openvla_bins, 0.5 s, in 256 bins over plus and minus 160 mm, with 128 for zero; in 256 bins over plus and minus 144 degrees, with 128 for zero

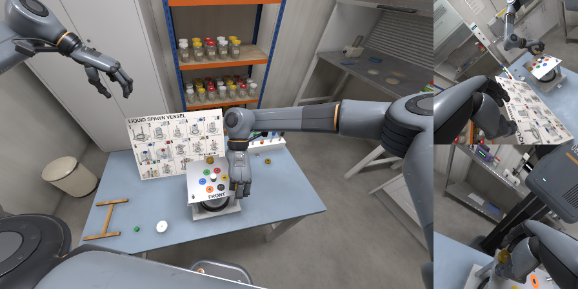R 79 140 512, -1 72 70, 0 70 -72, 34, tips 17 22 123, 26 72 125, 6 72 125, -13 40 67. L -330 -169 502, 0 67 74, -99 12 -11, 40, tips 16 -18 123, 26 -75 125, 6 -75 125, -13 -40 67. Base. Head 10 48. Camera 671, 0 -67 -74

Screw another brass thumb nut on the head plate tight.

127 128 128 128 128 128 64 128 132 128 127 123 128 128 124 128 128 128 128 128 128 128 128 128 128 107 128 128 128 128 128 128 128 128 128 128 128 128 128 128 128 128 128
